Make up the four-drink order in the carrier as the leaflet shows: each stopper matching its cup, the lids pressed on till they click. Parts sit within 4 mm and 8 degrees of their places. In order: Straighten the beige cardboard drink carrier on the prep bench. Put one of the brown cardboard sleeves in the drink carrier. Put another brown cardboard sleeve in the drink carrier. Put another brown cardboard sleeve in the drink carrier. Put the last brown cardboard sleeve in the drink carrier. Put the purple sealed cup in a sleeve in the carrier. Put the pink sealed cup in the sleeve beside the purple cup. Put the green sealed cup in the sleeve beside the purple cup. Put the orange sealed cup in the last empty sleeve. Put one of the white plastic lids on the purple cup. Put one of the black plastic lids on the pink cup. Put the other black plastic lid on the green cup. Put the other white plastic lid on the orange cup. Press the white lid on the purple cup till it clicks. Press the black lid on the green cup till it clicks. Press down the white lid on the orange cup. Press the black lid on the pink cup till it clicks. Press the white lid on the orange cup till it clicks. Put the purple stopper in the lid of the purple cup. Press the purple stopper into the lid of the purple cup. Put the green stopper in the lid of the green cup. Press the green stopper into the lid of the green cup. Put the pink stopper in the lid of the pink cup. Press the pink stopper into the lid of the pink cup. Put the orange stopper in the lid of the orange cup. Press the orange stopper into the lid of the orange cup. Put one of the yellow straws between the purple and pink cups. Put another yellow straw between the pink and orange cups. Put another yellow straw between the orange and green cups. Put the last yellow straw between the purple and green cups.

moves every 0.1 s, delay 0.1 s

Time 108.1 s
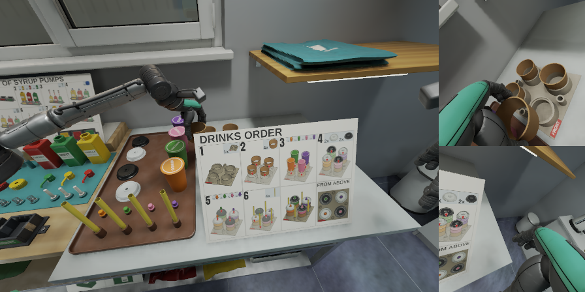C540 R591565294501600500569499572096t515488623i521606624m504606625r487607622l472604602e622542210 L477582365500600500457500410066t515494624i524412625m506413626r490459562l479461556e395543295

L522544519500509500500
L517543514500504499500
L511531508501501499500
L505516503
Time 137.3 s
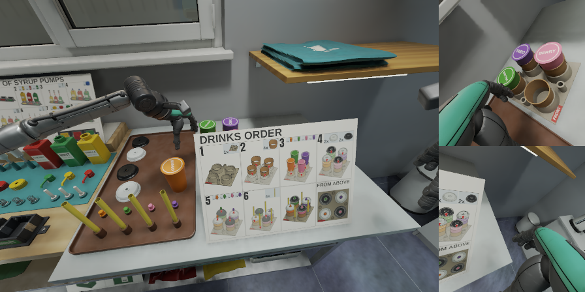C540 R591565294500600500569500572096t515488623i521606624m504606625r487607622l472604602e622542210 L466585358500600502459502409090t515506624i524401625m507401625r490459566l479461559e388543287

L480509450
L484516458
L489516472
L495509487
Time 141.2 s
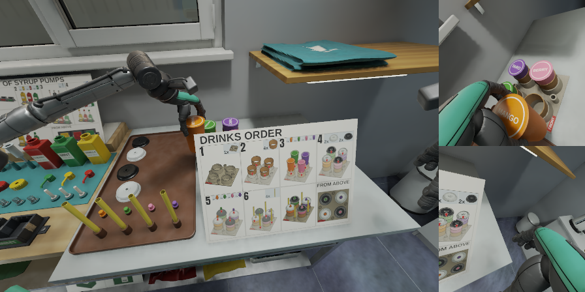C540 R591565294501600500569499572096t515488623i521606624m504606625r487607622l472604602e622542210 L476573361500600500451500413063t515492625i524413626m506414625r490458557l478459551e394541294

L522510526e523502517
L512509514
hold
hold
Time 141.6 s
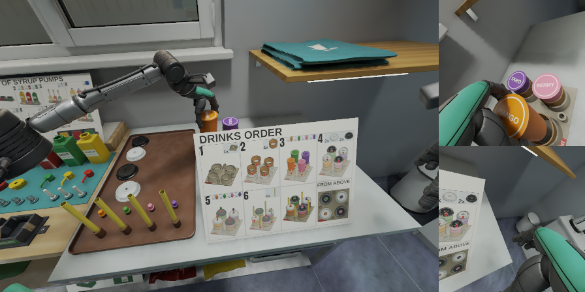C540 R591565293500600500569500572096t515488623i521606624m504606625r487607622l472604602e622542210 L486576372500600500447500415063t515492625i524413626m506414625r490457556l478458550e405541302

hold
hold
hold
L500499500
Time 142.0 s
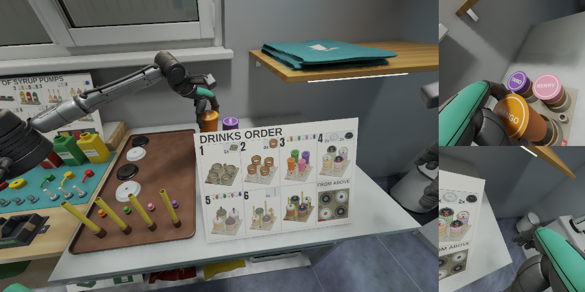C540 R591565293500600500569500572096t515488623i521606624m504606625r487607622l472604602e622542210 L486576372500600500447500415063t515492625i524413626m506414625r490457556l478458550e405541302

L499499500
hold
hold
hold
L500511499500500499500
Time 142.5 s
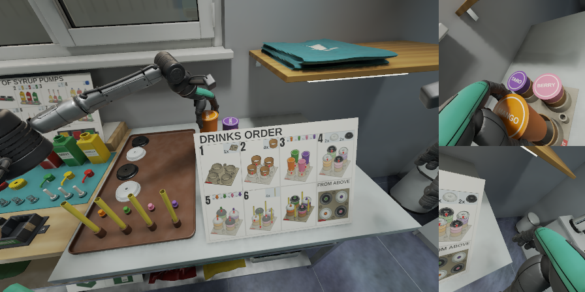C540 R591565293500600500569500572096t515488623i521606624m504606625r487607622l472604602e622542210 L485576372500600500447500415063t515492625i524413626m506414625r490457556l478458550e405541302

L500524499
L499537499
L500540500501500500500
L500539499
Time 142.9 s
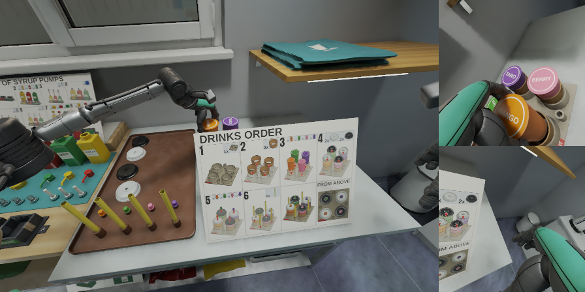C540 R591565293500600500569500572096t515488623i521606624m504606625r487607622l472604602e622542210 L485587372501600500447501415063t515492625i524413626m506414625r490457556l478458550e404545301

L500531499
L500521499e500504499
L500515499
L500506500
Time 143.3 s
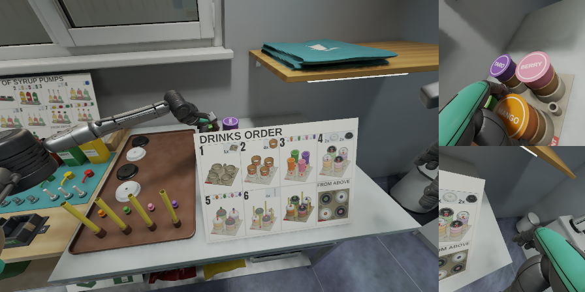C540 R591565294501600500569500572096t515488623i521606624m504606625r487607622l472604602e622542210 L485599372501600501447501415063t515492625i524413626m506414625r490457556l478458550e403549300

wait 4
L500500499t501490500i499506500m500505500
Lt500497500i500502500m500501500
Lt500501500i500499500m500499500
Lt500501500i500499500m500499500
L500500500t500502500i500498500m500498500
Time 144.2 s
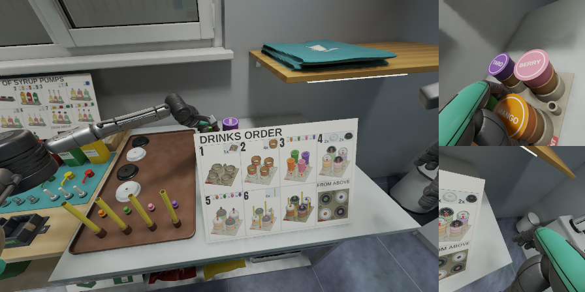C540 R591565294501600500569500572096t515488623i521606624m504606625r487607622l472604602e622542210 L485601372501600501447501415066t515493625i524412626m506412625r490457556l478458550e404550300

Lt500502500i500498500m500498500
Lt500507500i500494500m500494500r500501502l500501501
Lt500512500i500489500m500489500r500501504l500501503
Li500491500l501502506
Lr500501506
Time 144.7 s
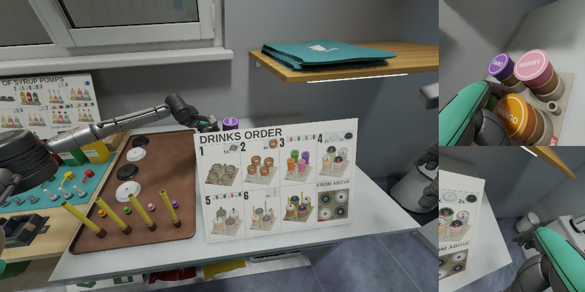C540 R591565294500600500569500572096t515488623i521606624m504606625r487607622l472604602e622542210 L485601372501600501447501415081t515501625i524405626m506405625r490458558l478459552e404550300

L499496500l500500502
L497482500r500501505l500500502
L492467500500499500500r500500502l501501502
L477463502500496500500r500500502l501501503
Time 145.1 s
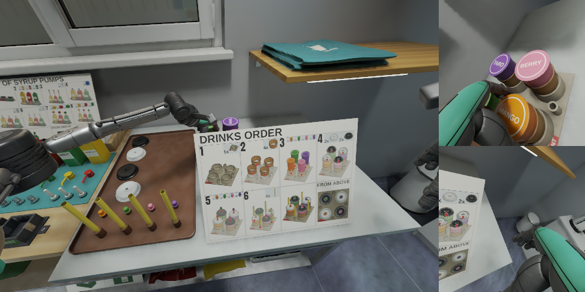C540 R591565294500600500569500572096t515488623i521606624m504606625r487607622l472604602e622542210 L485598372501600501447501415091t515506625i524400626m506400625r490460564l478460556e403549300

L463471503500491500500
L456486505500486500500
L457499504499482500500
L461507504499481500500
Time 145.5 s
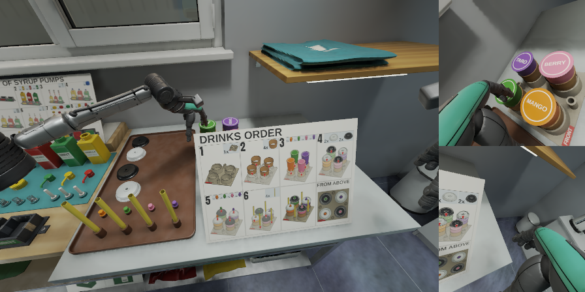C540 R591565294500600500569500572096t515488623i521606624m504606625r487607622l472604602e622542210 L472587374501600502457502410091t515507625i524400626m506400625r490460566l479461559e397545296

L465508504500480500500e488497489
L468508504500480500500e491498491
L469508503500480500500e493498493
L470509503499481500500
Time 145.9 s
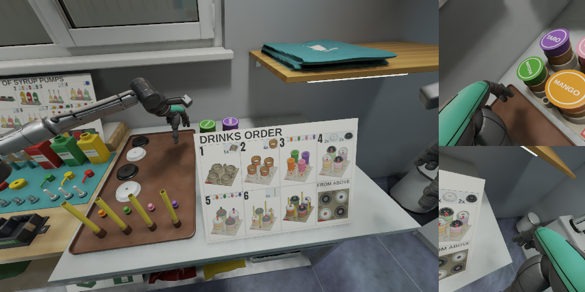C540 R591565294500600500569500572096t515488623i521606624m504606625r487607622l472604602e622542210 L458590376501600501484501401091t515507625i524400626m506400625r490460566l479461559e391545291

L471509503499481500500
L472509503499480501500
L472509502500480501500
L472508502500481500500
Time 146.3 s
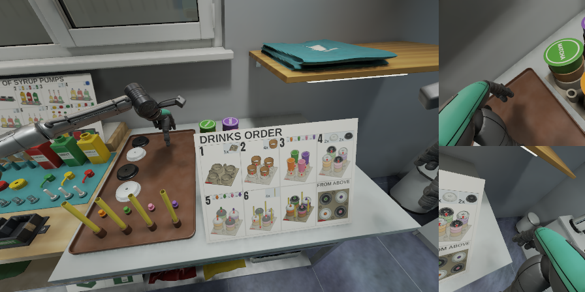C540 R591565294500600500569500572096t515488623i521606624m504606625r487607622l472604602e622542210 L445594377501600500512500401091t515507625i524400626m506400625r490460566l479461559e389545289

L472509503500481500500
L472509503500481500500
L471510503499480500500
L470510503499480501500
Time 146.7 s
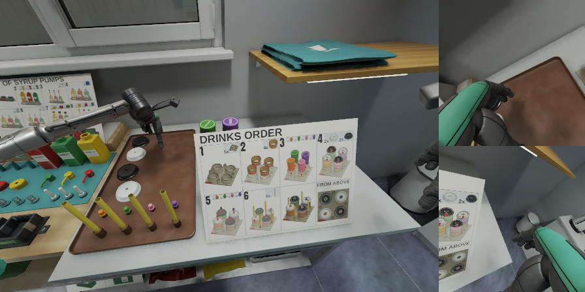C540 R591565294501600500569500572096t515488623i521606624m504606625r487607622l472604602e622542210 L434597378501600501538500408091t515507625i524400626m506400625r490460566l479461559e389546288

L469511503499480501500
L468512503500481500500
L465513503500481500500
L460515504500481500500e501500501
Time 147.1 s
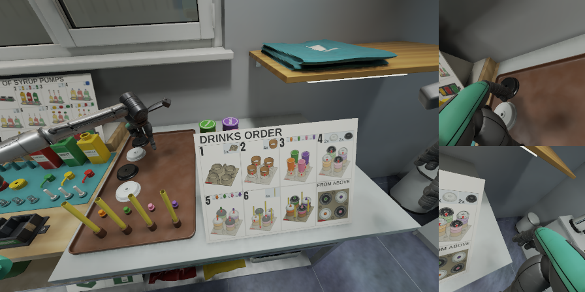C540 R591565294500600500569500572096t515488623i521606624m504606625r487607622l472604602e622542210 L421602380501600500563500422091t515507625i524400626m506400625r490460566l479461559e389547289

L458516504500482500500
L459518504500487500500
L466519503499492501500
L479511502
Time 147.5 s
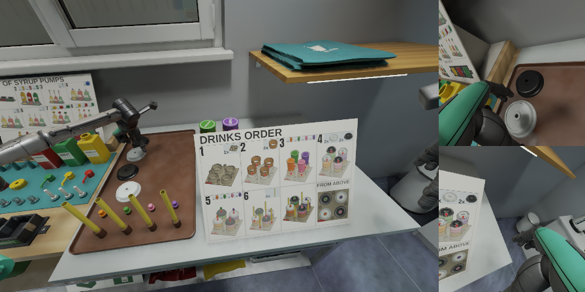C540 R591565294501600500569500572096t515488623i521606624m504606625r487607622l472604602e622542210 L405609382501600500579500439091t515507625i524400626m506400625r490460566l479461559e389548289

hold
hold
hold
hold
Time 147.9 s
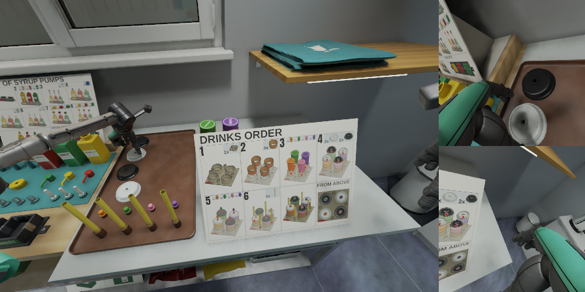C540 R591565294501600500569500572096t515488623i521606624m504606625r487607622l472604602e622542210 L399612382500600500581500442091t515507625i524400626m506400625r490460566l479461559e389549289

L500502500
L500511501
L501520501
L501521501
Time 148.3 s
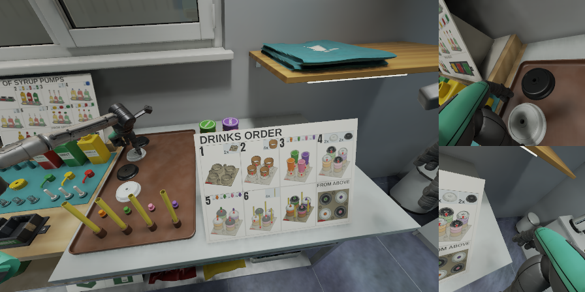C540 R591565294501600500569500572096t515488623i521606624m504606625r487607622l472604602e622542210 L399613383500600500581500442091t515507625i524400626m506400625r490460566l479461559e390549289

L500516500
L500508500
hold
hold
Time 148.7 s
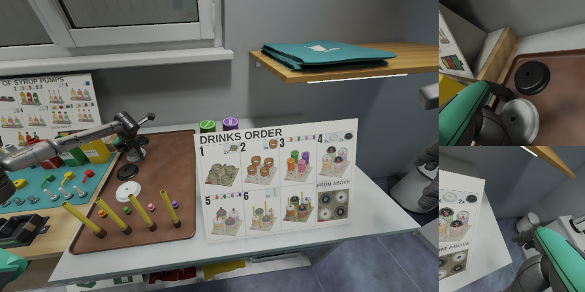C540 R591565294500600500569500572096t515488623i521606624m504606625r487607622l472604602e622542210 L399620383500600500581500442091t515507625i524400626m506400625r490460566l479461559e391551290

hold
Lt500498500i499502500m500503500
Lt500492500i499508500m500509500
Lt500489500i500511500m500512501
Lt500497500i500501500m500501500
Lt500496500i500501500m500503500r500500498l500499499
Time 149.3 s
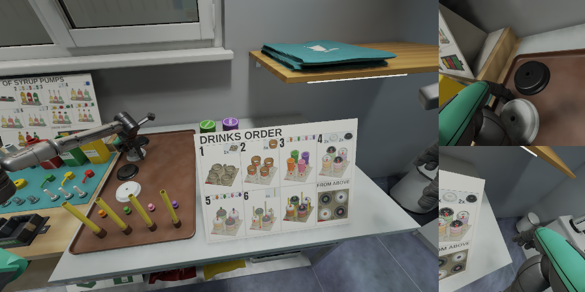C540 R591565294500600500569500572096t515488623i521606624m504606625r487607622l472604602e622542210 L399620383500600500581500442076t515499625i523408626m506407625r490460566l479461559e391551290

Lt500496500i500501500m500503500r500500497l500500498
L501498500t500495500i500503500l500500497
L508487501t500496500i500503500m500504500r500500497l500500497
L518475503t500495500r500500497
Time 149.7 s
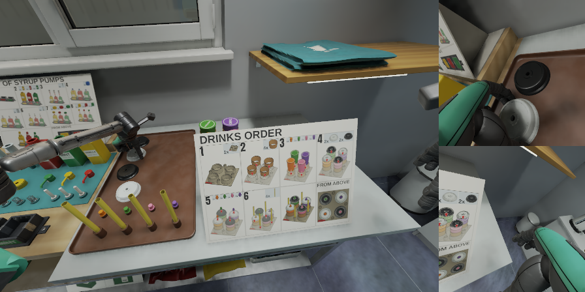C540 R591565294500600500569500572096t515488623i521606624m504606625r487607622l472604602e622542210 L400620383500600500581500442073t515497625i524408626m506409625r490460564l479461557e391551290

L532469506500504499500l500499498
L543470508500509500500m500504500r499499498e509492511
L550472509500513500500t500494500i500503500l500499499
L551473510500515500500r500499498l500499499
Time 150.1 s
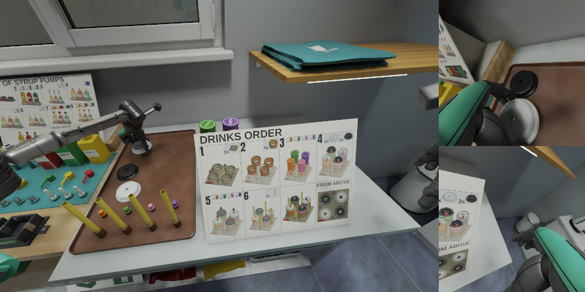C540 R591565294501600500569500572096t515488623i521606624m504606625r487607622l472604602e622542210 L411609385500600500578500437072t515497624i524409626m506410625r490459560l479460554e393549293

L549474509500517500500
L548474509500519500500
L546476508500520500500
L545477508500520499500
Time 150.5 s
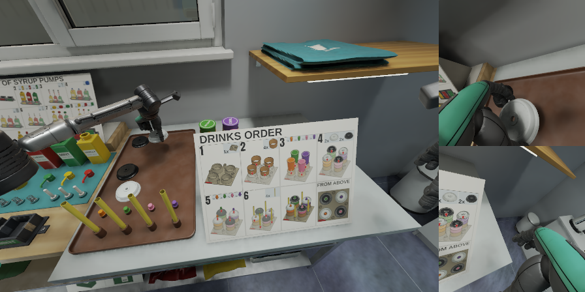C540 R591565294501600500569500572096t515488623i521606624m504606625r487607622l472604602e622542210 L432598388500600500561500421072t515497624i524409625m506410625r490458559l478459554e399547297

L543478508500519499500
L541479508500519500500e514492510
L541480508501519500500e515491510
L541481507501520499500
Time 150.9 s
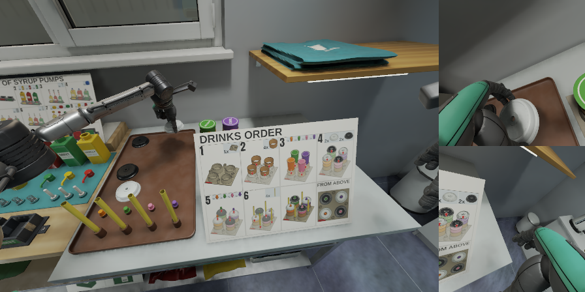C540 R591565294501600500569500572096t515488623i521606624m504606625r487607622l472604602e622542210 L449589391500600500537500407072t515497624i524409625m506410625r490458559l478459553e405545302

L542484507500519499500
L542487507500519500500
L543489508500519500500
L545490508501519499500
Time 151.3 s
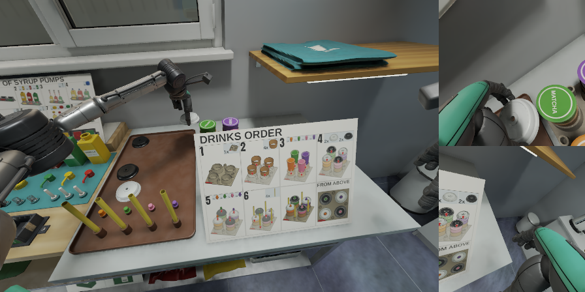C540 R591565294501600500569499572096t515488623i521606624m504606625r487607622l472604602e622542210 L467583394500600500510500401072t515497624i524409625m506410625r490458559l478459553e413543306

L548490509501519499500
L551489509500519500500
L554488509500518500500e543491511
L554490509500515499500
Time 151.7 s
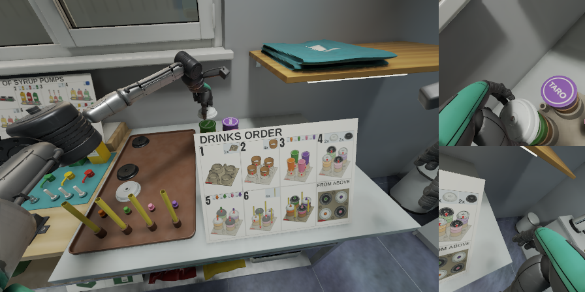C540 R591565294501600500569499572096t515488623i521606624m504606625r487607622l472604602e623542210 L486578398500600500483500401072t515497624i524409625m506410625r490458559l478459553e426542311

L547497508501510499500
L538502506
L522503504501501500500
hold
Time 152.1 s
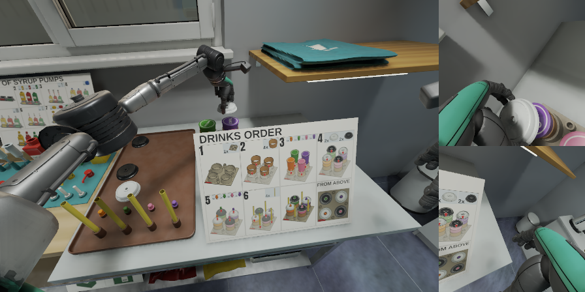C540 R591565293501600500569500572096t515488623i521606624m504606625r487607622l472604602e622542210 L506576401500600500468500405072t515497624i524409625m506410625r490458559l478459553e444539313

hold
hold
hold
L500510501
